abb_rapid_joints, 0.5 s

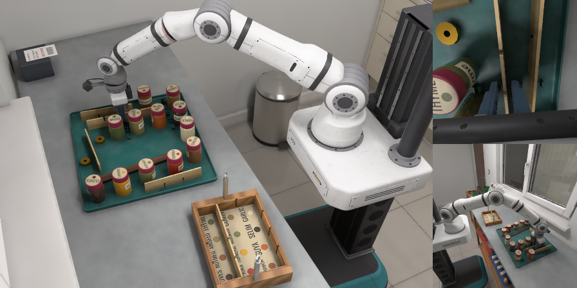R joints 33 62 64 0 54 -33, 642 -376 35, 0 0 -100, -1 -100 0, 20. Torso joints 537. Base. Camera 714 812 1071, -23 -66 -71, -95 32 0
MoveAbsJ [32.9,61.7,64.0,0.0,54.1,-32.5], vmax, fine, tool0;
g_MoveTo 20.3;
Set_torso [537.5];
Set_base [0.0,0.0,0.0];

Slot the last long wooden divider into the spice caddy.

g_MoveTo 0.3;
Set_base [0.1,0.0,0.0];
